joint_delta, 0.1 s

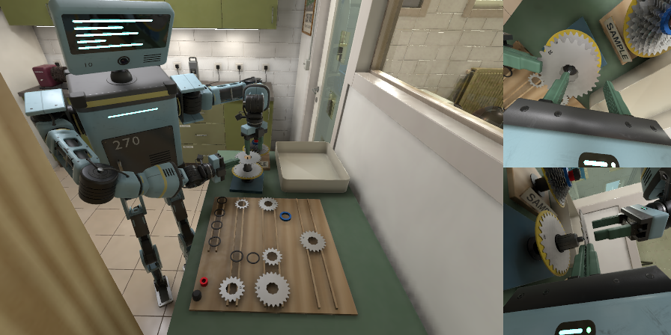R joints 85 -10 -111 87 106 21 61, 288 327 144, -2 100 0, -1 0 100, 1. L joints 83 94 -67 132 -85 94 -135, 281 422 173, 0 0 -100, -12 99 0, 62. Torso joints 506. Base. Camera 1045 -98 688, -69 46 -55, 55 84 1

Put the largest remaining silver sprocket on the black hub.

R480500496484458502526499 L500500500500500500500540 B500500500
